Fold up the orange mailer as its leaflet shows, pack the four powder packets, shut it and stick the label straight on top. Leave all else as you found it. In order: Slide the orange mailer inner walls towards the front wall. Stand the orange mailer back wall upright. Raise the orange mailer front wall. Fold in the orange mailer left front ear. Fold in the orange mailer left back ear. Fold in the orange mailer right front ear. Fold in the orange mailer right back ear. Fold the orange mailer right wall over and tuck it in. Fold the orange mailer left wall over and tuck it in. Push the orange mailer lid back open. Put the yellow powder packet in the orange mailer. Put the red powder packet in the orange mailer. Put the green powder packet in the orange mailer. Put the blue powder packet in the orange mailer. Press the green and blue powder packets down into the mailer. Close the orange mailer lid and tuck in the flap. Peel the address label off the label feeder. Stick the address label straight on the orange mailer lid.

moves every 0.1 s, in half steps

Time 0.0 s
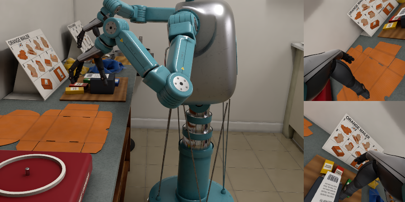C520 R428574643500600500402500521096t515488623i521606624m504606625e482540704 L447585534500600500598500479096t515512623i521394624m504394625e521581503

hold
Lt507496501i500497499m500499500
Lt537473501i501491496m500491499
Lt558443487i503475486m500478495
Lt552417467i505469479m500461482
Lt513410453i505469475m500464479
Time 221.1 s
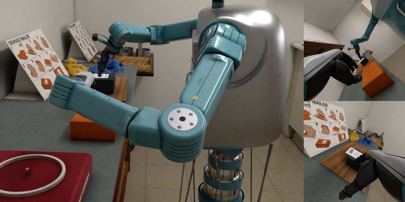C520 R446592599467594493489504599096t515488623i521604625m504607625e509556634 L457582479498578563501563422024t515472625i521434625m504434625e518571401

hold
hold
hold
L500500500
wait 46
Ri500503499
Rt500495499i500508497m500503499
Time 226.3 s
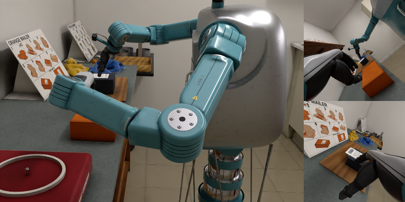C520 R446592599467594493489503599096t515487623i521605624m504607625e509556633 L457582479498578563501563422024t515472625i521434625m504434625e518571401

Rt499487494i500515493m500511494
Rt499481488i500519488m500517489
Rt500482487i500518487m500517488
Rt501487489i500513489
Rt499494494i500507493m500509493
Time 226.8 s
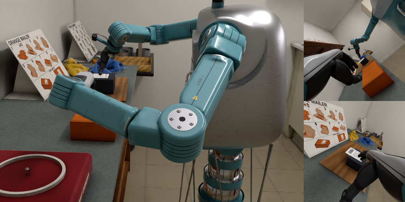C520 R446592599467594493489503599096t515465608i521628610m504626612e509556633 L457582479498578563501563422024t515472625i521434625m504434625e518571401

Rt500497497i500503496
Rt497499499m500503497
Rt501500499
Rt501500499 L498502500498498498500
L494506502496496498500
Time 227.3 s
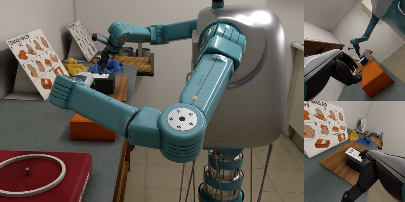C520 R446592599467594493489503599096t515464606i521630607m504630608e509556633 L456582479498579562502562422024t515472625i521434625m504434625e518571401

L486512503496492498500
L480518502494488496500
L474522502490484495500e496508506
L466524503488478495500e495514510
L460526503488474495500e493514511
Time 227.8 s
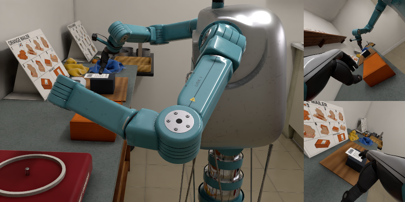C520 R446592599467594493489503599096t515464606i521630607m504630608e509556633 L449588479493583555516555418024t515472625i521434625m504434625e516572402

L454526504488472495500e493514513
L448524502490468495500e491514515
L442522503490462497500e491516515
L436520501492460501500e491518517
L430512499496458504500e489518519
